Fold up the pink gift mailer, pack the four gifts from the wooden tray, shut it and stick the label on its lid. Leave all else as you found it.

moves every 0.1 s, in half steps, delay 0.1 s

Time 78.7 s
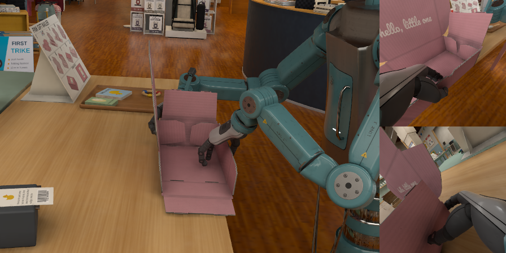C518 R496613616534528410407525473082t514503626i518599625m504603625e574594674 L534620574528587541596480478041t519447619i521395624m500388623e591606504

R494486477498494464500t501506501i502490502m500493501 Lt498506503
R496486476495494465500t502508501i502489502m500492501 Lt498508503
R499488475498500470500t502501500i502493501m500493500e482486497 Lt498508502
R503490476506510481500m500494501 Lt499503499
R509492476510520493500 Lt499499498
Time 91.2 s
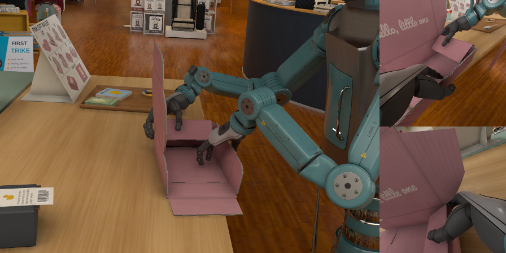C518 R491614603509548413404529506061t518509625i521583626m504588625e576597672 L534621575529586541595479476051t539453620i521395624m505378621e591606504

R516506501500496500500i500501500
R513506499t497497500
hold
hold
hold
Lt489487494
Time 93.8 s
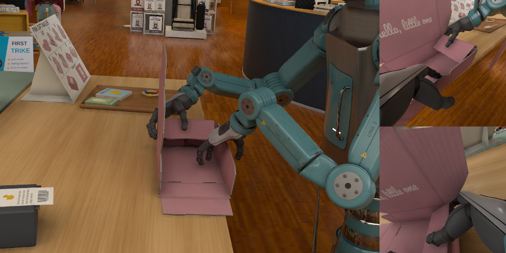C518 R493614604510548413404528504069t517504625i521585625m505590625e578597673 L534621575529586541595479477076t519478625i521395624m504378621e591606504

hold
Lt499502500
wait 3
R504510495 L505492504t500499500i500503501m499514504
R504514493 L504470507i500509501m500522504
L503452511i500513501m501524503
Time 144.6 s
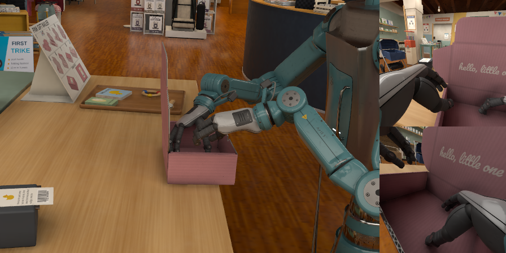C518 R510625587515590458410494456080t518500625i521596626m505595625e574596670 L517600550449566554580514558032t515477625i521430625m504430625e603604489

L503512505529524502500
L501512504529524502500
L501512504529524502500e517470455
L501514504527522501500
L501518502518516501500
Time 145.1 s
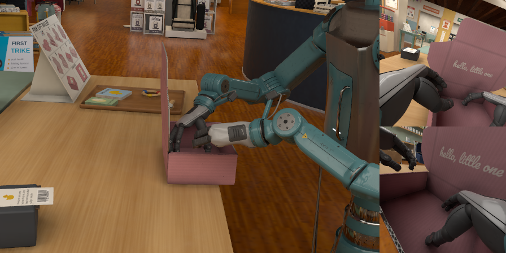C518 R510625587515590458410494456080t518500625i521596626m505595625e574596670 L518602553463548579591503541032t515477625i521430625m504430625e610597477

L502522501510508501500
L499522502
L499522502
L498524499
L498528499
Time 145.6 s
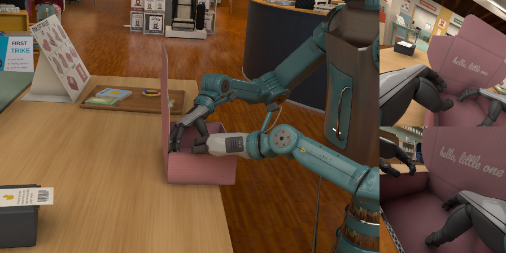C518 R510625587515590458410494456080t518501625i521596626m505595625e574596670 L518606553467542585593502536031t515477625i521430625m505430625e612596474

L498534499
L500538500m497499501
L501536498
L499534498m495499501
hold
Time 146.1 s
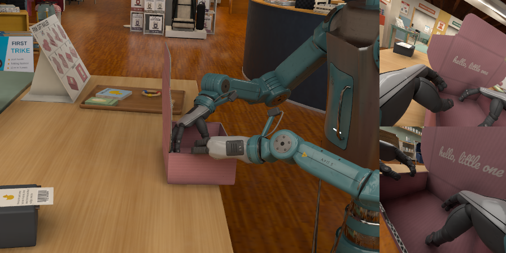C518 R510624587515590458410494456080t518501625i521596626m505596625e574596670 L519607554466541585593505535032t515477625i521430625m507430625e613597476

hold
R501498502502502501500 L496508499499498487500t500503500i500497500m496497501
R501482504503504503500 L494488500496498484500t500507500i500493500m495491501
R493476509506512508500t498498500 L487488509488494484500i500493500m494490501
R492480512509516513500t499498500i500501500 L484496514479490486500m494490500e449504517
R492488514512518516500 L480504517473490484500m496494500e442508527
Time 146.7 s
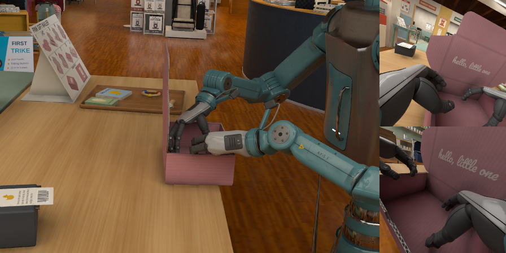C518 R510622588511591461409493460083t516498625i521596626m504597625e574596670 L517605554467547582593501537043t515482625i521424625m503424626e609597476

R489494516512520518500 L478512519471490484500m497496500e441512537
R489496516512520518500 L478516519471490484500
R492498514512518516500 L477520516471490484500
R495498509507512510500 L475520514473490484500m499498500
Rm500501500 L473520513477490487500m500499500
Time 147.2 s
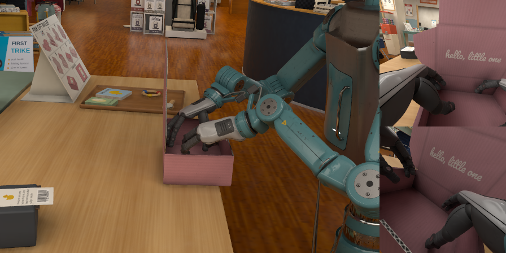C518 R507620593490595471405482475085t515497625i521597626m504597625e577599669 L512608558467570563589500546047t515484625i521423625m500420626e594599486

L469522508486494492500m501500500
R496500499 L463522500m502501500
R478500496 L456516494m503502500
R458502494 L450506494m503503500
R439502495 L439500495e466484511
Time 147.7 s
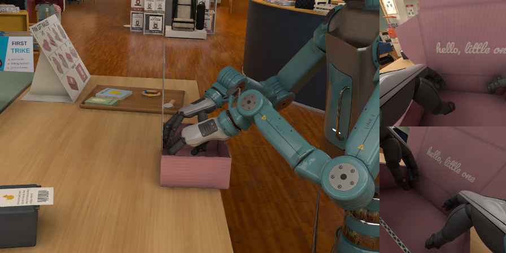C518 R504619593488595472405481477086t515497625i521597626m504597625e577599668 L503614559469579553587500550047t515484625i521423625m502420626e585600493

R427500494 L427498492e459480513
R419500491500498500500 L422500490500498500500e457480519
R419500491 L421500492e457478521
R421500492 L422500490
R422500490 L424500491
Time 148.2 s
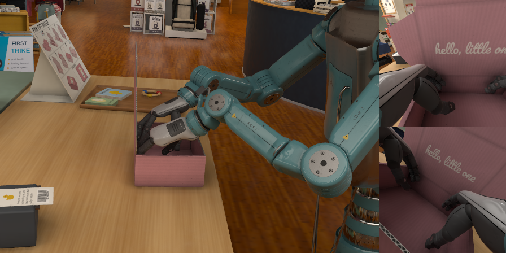C518 R485620591489595472405481476086t515497625i521597626m504597625e565593661 L483614557469579553586500550046t515484625i521423625m504423626e574594498

R422500490 L422500490
R423500493 L424500491499498502500
R437500494 L440500493
R457496496 L460496495
R496474499 L496474499
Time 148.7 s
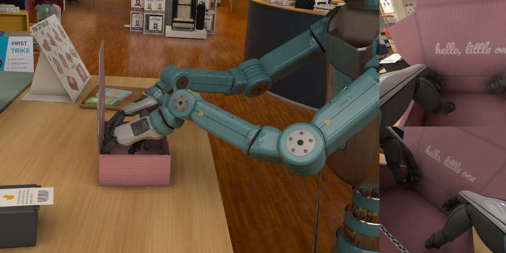C518 R465620589489595472405481475086t515497625i521597626m504597625e554583649 L464614555469579553586500551046t515484625i521423625m504423626e563587506

R528448504 L526448503e504496478
R539424509502500501500 L539428503e502492471
R537414510 L537416500498500501500e497486474
R535420531502502499500 L543422487492502506500e506488466
R540436555505506497500 L552436469484506512500
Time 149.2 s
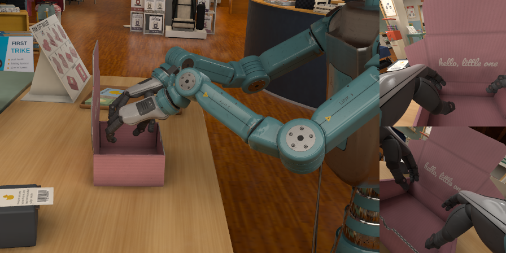C518 R470604590488595472405481476086t515497625i521597626m504598625e554581654 L468599555468579552586501551046t515484625i521423625m504423626e562585501

R543462577509510496500e514494566 L556462458477508516500
R542486587510510495500 L556486451472510517500
R540498593510510493500 L554500451472510517500
R540498595510512493500 L552502450474508519500
R541496595512512495500 L552502448474508519500
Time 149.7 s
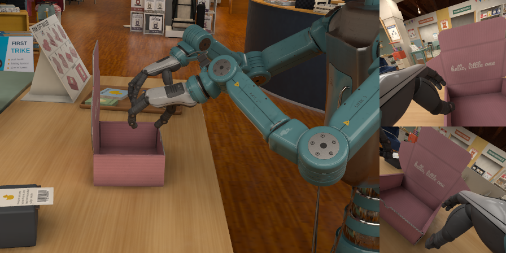C518 R479595608488597479403484481086t515497625i521597626m504598625e558580671 L481590545460583539587521544046t515484625i521423625m504423626e571584486

R540496595512512495500 L552502448472510519500
R540498595510512495500 L552502448472510519500
R540498595510512495500 L552502448474508518500e564476437
R540496595512512495500 L554502451474508518500e565468440
R538496594512512495500 L554504451474508519500e570462443
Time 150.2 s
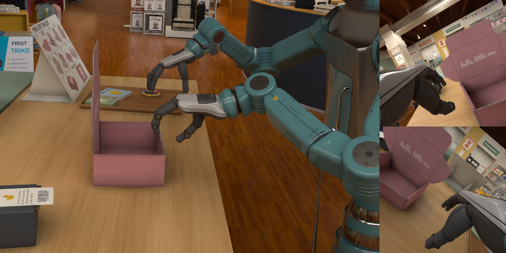C518 R492594636491599491401490492086t515497625i521597626m504598625e569579688 L496590528446582520583549526046t515484625i521423625m504423626e588582469

R538496592510512495500 L552504448474508519500
R540496593510512495500 L552504448472508519500
R540498595512512495500 L552504448472508519500
R538498594512512495500 L547502451474508518500
R538496594512512495500e558450552 L529502471485506510500
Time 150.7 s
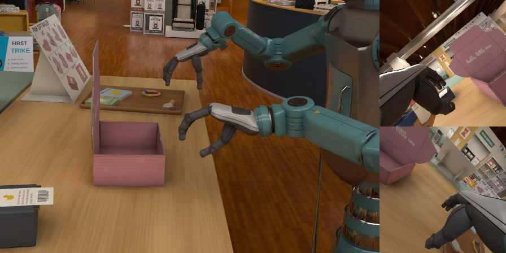C518 R501593659494600500400494502086t515497625i521597626m504598625e583572704 L509591515434575506575566507046t515484625i521423625m504423626e607569455

R540496593510512495500
R540496595510512495500
R540496595510512495500
R540498595510512495500
R538498592512512495500
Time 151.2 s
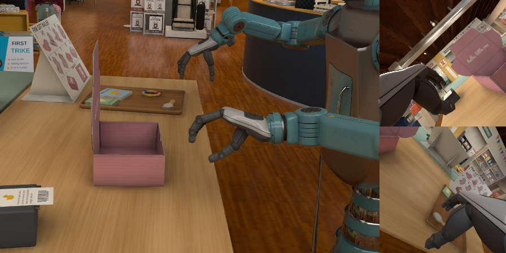C518 R513592688500599512401498514086t515497625i521597626m504598625e600555716 L514591510429571502571571498046t515484625i521423625m504423626e611563452

R536496591512512495500e542336506 L500500500
R536494585509510496500e530364490
R523494557507508498500e519430491
R509498521
hold
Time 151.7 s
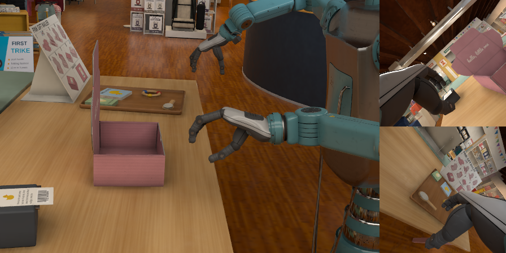C518 R523591710505598520403500523086t515497625i521597626m504598625e610522718 L514591510429571502571571498046t515484625i521423625m504423626e611563452

R500500500
hold
Rt500499500i499502500m500494499
Rt500496499i497504499m500473492
Rt500493499i495506499m501452471
Rt500493498i495506498m502457456
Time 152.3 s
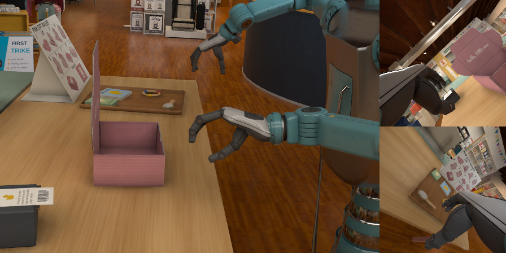C518 R523591711505598521403500523083t515495625i520599626m504587623e610522718 L514591510429571502571571498046t515484625i521423625m504423626e611563452

Rt500495499m502476464
hold
Ri500501500m500498493
Rm500500495
Rm500500496
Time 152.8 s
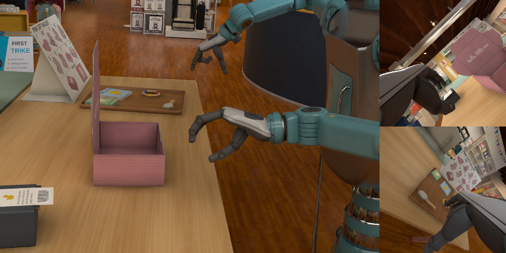C518 R523591711505598521403500523072t515488623i515606624m506543578e610522718 L514591510429571502571571498046t515484625i521423625m504423626e611563452

B501499501
B509493505
B521484513
B532476520
B538472523
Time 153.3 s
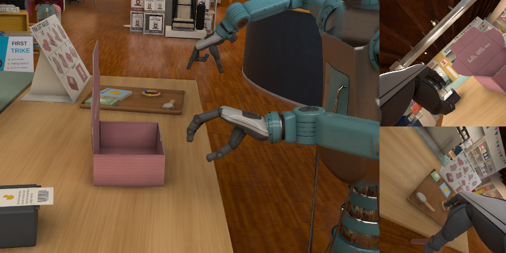C518 R517590711504598521402500521072t515488623i515606624m506543575e604522720 L512590511429570501570571500046t515484625i521423625m504423626e609563455

B536473522
B527480517
B514490509
hold
hold
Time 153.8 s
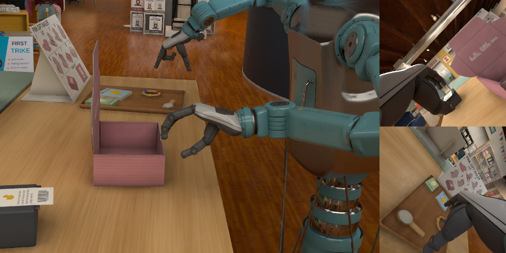C518 R490591714504598521401500515072t515488623i515606624m506543575e577522729 L499591514430571495571571504046t515484625i521423625m504423626e602563465

hold
hold
hold
hold
R500544500t500503501i500497501
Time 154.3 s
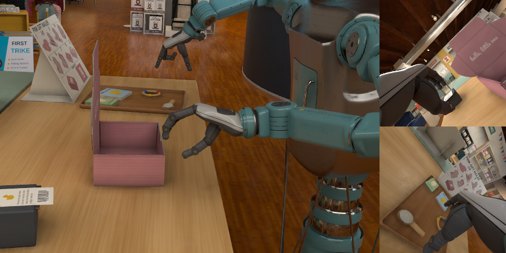C518 R491591714503598521401500515072t515488623i515606624m506543575e578522729 L500591514429571496571571504046t515484625i521423625m504423626e602563464

R498588499t500509502i500492502
R496606499t500511501i500489501
R498596499t500512500i500487499
R501560498500498500500t500509497i500489493
R500522500t500509492i500488486
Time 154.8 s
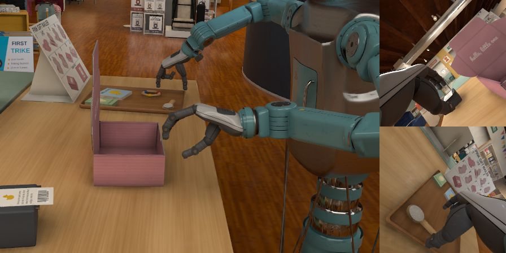C518 R491611714503598521401500515053t515500625i515593625m506543575e575537730 L500591514429571496571571504046t515484625i521423625m504423626e602563465

R500502500t501512484i501489484
Rt501510485i501490489
Rt500510490i501490496
Rt501511496i501494499
R500498500t500503499i501496499m500500499
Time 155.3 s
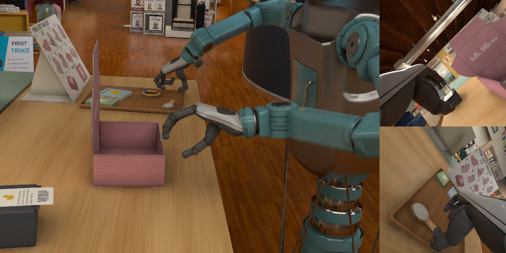C518 R491613714503598521401500514027t516516608i517574608m506543575e575539730 L500591514429571495570571504046t515484625i521423625m504423626e602563465

Ri500498500m500501500
Rt500501500
Ri500499501
Rt500504499i500499500
Rt500505498i501495498m500499499
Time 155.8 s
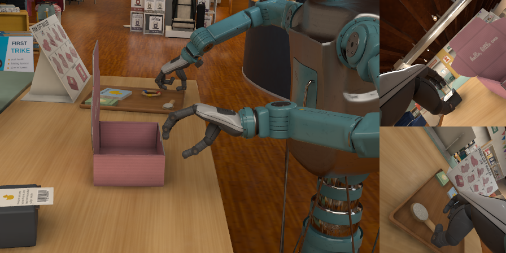C518 R491613714503598521401500514020t517522607i517569608m506544574e575539730 L500591514429571496570571504046t515484625i521423625m504423626e602563465

R500516500t500501500i500499500m500499500
R499544502500496500500t500502499i500497499m500500499
R499560502t500500501i499502501m500500501
R499554502
R499540502499498502500
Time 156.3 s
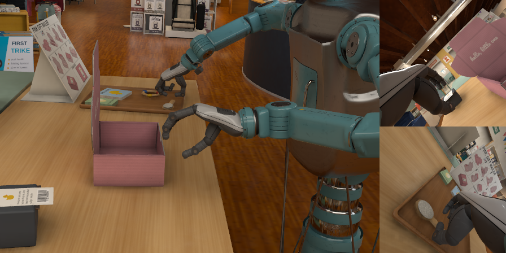C518 R491621714503598521401500512014t517526606i517567607m506543574e575545730 L500591514429571496571571504046t515484625i521423625m504423626e602563465

R500532500i500501500
R502522499
R501512498
hold
R501508502t502499500
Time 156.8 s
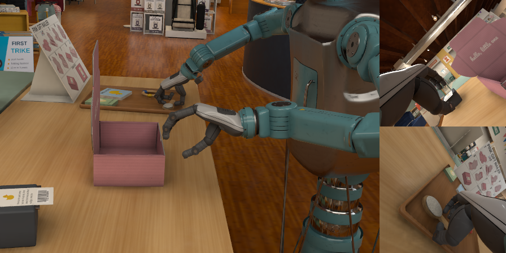C518 R490627714502598521401500511015t516526606i517569608m506543575e574550729 L500591514429571496570571505046t515484625i521423625m504423626e602563465

hold
Rt502505500i500495500
Rt502505500
Ri501495500
Ri501495500
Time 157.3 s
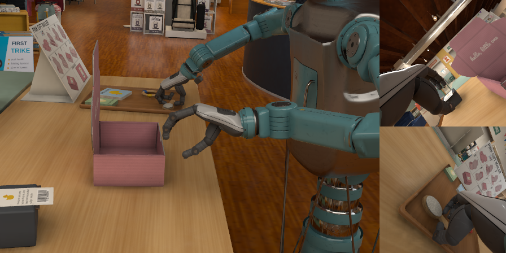C518 R491627714503598520401500511012t516527606i517565608m506543575e574550729 L500591514429571496570571505046t515484625i521423625m504423626e602563465

Ri500495500
Rt501503500i500495500
Rt501504500i500495500
Rt501503500i500497500
R500506500500500500500t501502499i500498499m500500499
